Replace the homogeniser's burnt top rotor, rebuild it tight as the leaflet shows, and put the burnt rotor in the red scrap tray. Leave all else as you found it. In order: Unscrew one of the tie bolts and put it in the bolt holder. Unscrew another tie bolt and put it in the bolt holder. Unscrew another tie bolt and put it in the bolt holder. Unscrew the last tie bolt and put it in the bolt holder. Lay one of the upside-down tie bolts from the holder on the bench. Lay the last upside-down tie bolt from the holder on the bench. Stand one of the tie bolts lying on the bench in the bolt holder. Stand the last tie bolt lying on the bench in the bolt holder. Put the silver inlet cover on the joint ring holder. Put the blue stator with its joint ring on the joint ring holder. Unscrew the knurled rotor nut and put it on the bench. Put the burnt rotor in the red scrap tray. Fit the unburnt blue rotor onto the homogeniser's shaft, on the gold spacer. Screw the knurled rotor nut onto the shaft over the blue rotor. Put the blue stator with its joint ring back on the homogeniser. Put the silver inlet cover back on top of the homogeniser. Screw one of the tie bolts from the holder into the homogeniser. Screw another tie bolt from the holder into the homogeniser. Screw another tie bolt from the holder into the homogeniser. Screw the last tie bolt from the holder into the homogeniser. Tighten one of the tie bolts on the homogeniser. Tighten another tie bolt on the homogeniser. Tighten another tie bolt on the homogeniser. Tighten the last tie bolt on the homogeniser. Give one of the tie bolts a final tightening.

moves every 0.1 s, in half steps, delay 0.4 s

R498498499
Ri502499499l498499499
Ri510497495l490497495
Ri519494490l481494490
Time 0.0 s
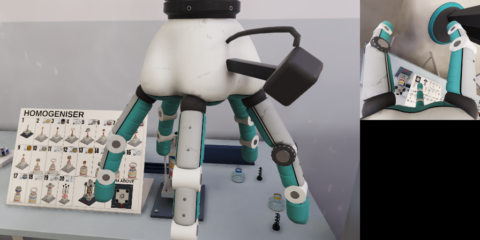C518 R505530311500600500412500547158t500410647i585472647m553573647r447573647l415472647e432401289

Ri518494489l482494489
Ri517495487l483495487
hold
Ri509497492l491497492
hold
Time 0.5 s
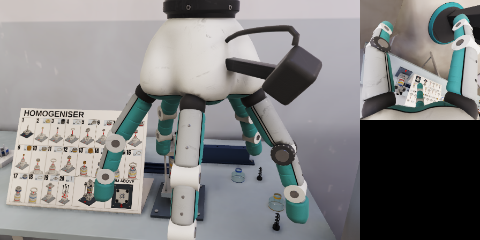C518 R505530311500600500412500547158t500410647i600467640m553573647r447573647l400467640e432401289

Ri504498496l496498496
R489504508500504500500t500504500m498497500r502497500
R473512524500512500500t500507500m496494500r504494500
R452520547500520500500t500510500m494492500r506492500
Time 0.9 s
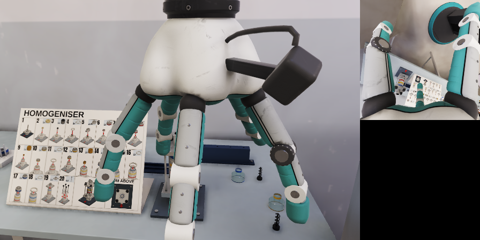C518 R505530311500600500412500547158t500410647i611464631m553573647r447573647l389464631e432401289

R432530568500528500500t500510500m494492500r506492500
R419536579500534500500t500508500m494492500r506492500
R413538582500536500500t500506500m494492500r506492500
R412538584503536499500t500505500m494491500r506491500
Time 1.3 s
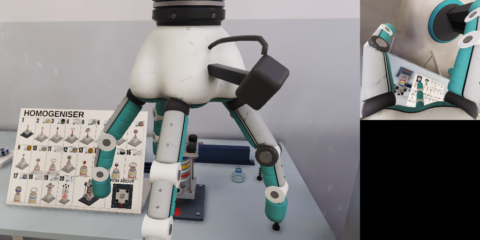C518 R500533317500600500416500554148t500418647i612463630m548566647r452566647l388463630e430400291

R412538584503536499500t500506500m494492500r506492500
R414538583502536501500t500507500m498497500r502497500
R414538583502536501500t500508500m498497500r502497500
R415538582504536502500t500499500m498497500r502497500
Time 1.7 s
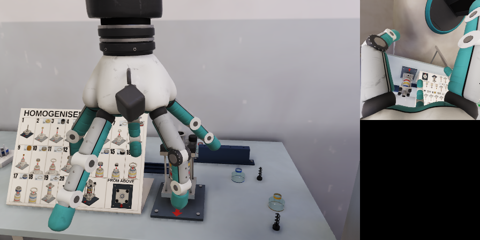C518 R484540332500600499430501572128t500427647i612463629m542558647r458558647l388463629e429400295

R418536581504536502500t500506500i496502504m493491499r507491499l504502503
R433530566502530501500t500499500i501500500m500500499r500500499l499500500
R450520546502520501500t500503500m501502500r499502500
R472510526504512502500m503504500r497504500
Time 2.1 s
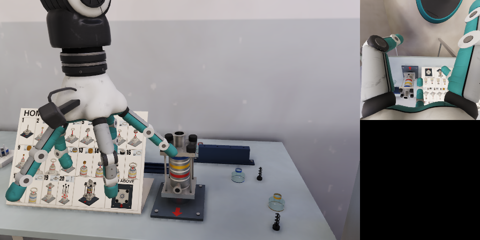C518 R463549352501600499455501589112t500435647i612463629m537551647r463551647l388463629e427403307

hold
R501500498
hold
hold
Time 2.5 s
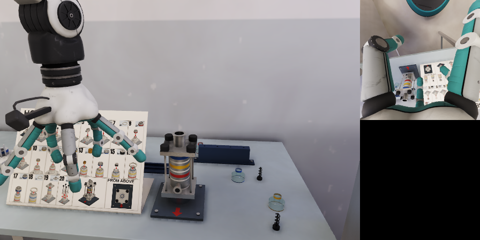C518 R452554363501600499469501595109t500436647i612464630m536550647r464550647l388464630e426405315

hold
hold
R500496496
hold
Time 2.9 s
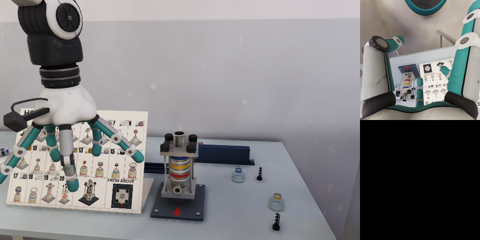C518 R452555364500600500471500596110t500437647i612464630m537551646r463551646l388463629e426406316

hold
R502498496
hold
hold
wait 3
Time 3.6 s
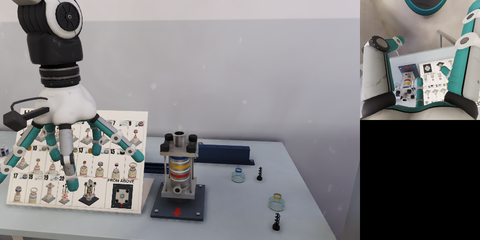C518 R452554364500600500471500596110t500437647i612464630m537551646r463551646l388463629e426405315

hold
R518500480500502500500
R540500460500504500500
R565498437500508500500
R585498423500510500500
R595498412498512499500
R596500411498512499500
R593500411498512499500
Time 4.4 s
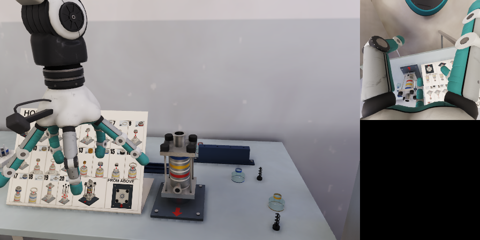C518 R458554359500600500473500596110t500437647i612464630m537551646r463551646l388463629e429405312

R587500418498512499500
R566498436499508497500
R546498457499506497500
R521498477
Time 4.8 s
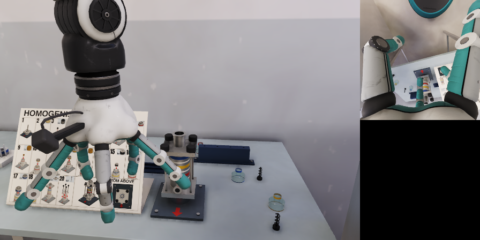C518 R477554341499600500481500598110t500437647i612464630m537551646r463551646l387463629e438405305

R506498492
hold
hold
hold
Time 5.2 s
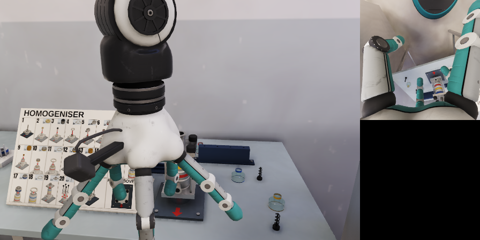C518 R490554329500600500487500599110t500437647i612464630m537551646r463551646l387463629e442406301

hold
R498500499
hold
hold
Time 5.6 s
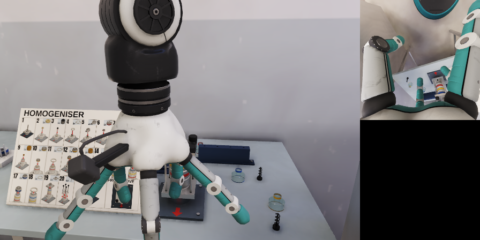C518 R491554329500600500487500599110t500437647i612464630m537551646r463551646l387463629e442406301

hold
B502500501
B506499504
B513498509
B520496514
B527495518
B534494522
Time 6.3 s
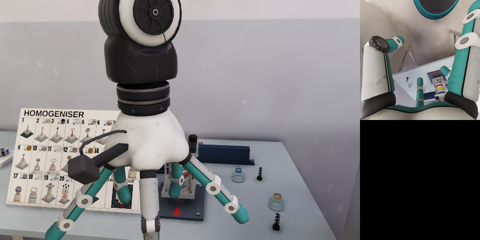C518 R490554330500600500486500599110t500437647i612464630m537551646r463551646l387463629e443406303

B539494525
B543494528
B547493531
B550492534
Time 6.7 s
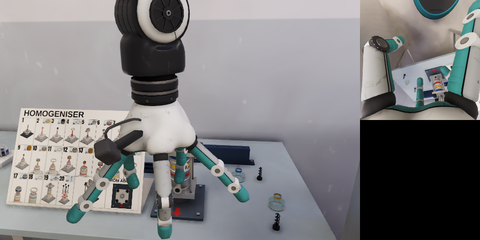C518 R494554343500600500481500598110t500437647i612464630m537551646r463551646l387463629e448406313

B552492535
B553493535
B553492535
B552492534
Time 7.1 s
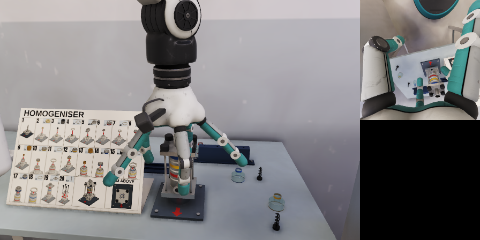C518 R498554364500600500474500596110t500437647i612464630m537551646r463551646l387463629e453406328

B550493533
B547493531
B543493529
B538494526
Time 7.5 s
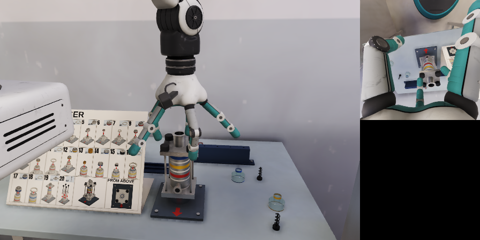C518 R501555393500600500464500593110t500437647i612464630m537551646r463551646l387463629e460406352

B533495522
B527496518
B520497513
B513498509
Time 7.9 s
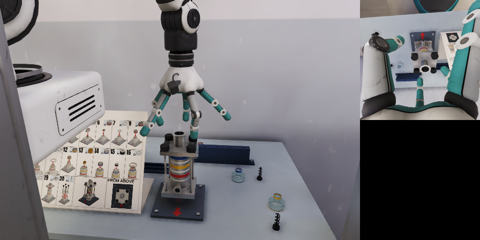C518 R501555420500600500455500589110t500437647i612464630m537551646r463551646l387463629e464406378

hold
hold
hold
hold
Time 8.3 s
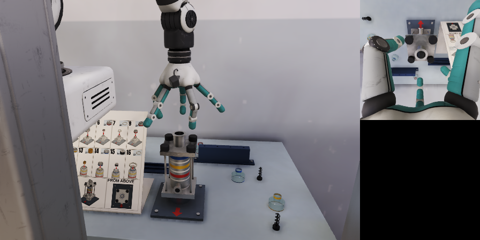C518 R500555431500600500451500587110t500437647i612464630m537551646r463551646l387463629e465406388

hold
hold
hold
hold
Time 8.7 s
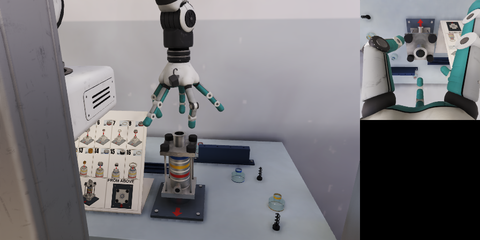C518 R500554431500600500451500587110t500437647i612464630m537551646r463551646l387463629e465406388

R491502491501536498500m499499500r501499500
R482506483504570497500t500504499m497496500r503496500
R478508481504574497500t500508499m495493500r505493500
R482506483504566497500t500510500m494491500r506491500
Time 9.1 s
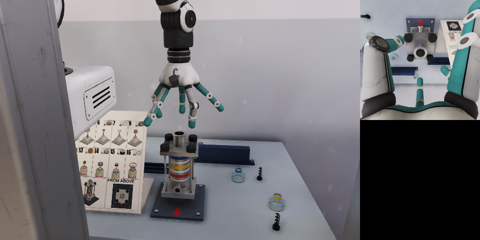C518 R500555431500600500451500587110t500437647i612464630m537551646r463551646l387463629e465406388

R485506485504562500500t500511500m493491500r507491500
R487506486504560500500t500511500m493491500r507491500
R485506485504560500500t500511500m493491500r507491500
R484504487504560500500t500511500m493490500r507490500
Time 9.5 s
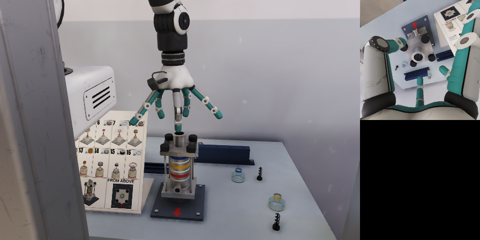C518 R496556428503600501499499600095t500445646i612464630m533545646r467545646l387463629e463405387

R484506487504560500500t500511500m493490500r507490500
R484508487505560498500t500511500m493490500r507490500
R483518484505562498500t500511500m493491500r507491500
R485528485504560500500t500510500m493491500r507491500
